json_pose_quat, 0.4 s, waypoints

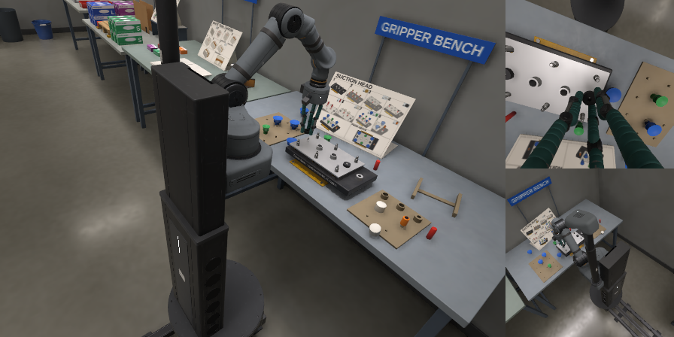R 504 95 142, -1 0 -100, -87 49 1, 27. Base. Camera -408 -629 748, 53 61 -59, 79 -60 8
{"arm": {"position": [0.504, 0.095, 0.142], "rotation": [0.002, 0.506, -0.862, -0.003], "gripper": 0.027}, "base": [0.000, 0.000, 0.000]}

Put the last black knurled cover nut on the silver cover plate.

{"arm": {"position": [0.533, 0.105, 0.128], "rotation": [-0.002, 0.692, -0.722, -0.003], "gripper": 0.022}}
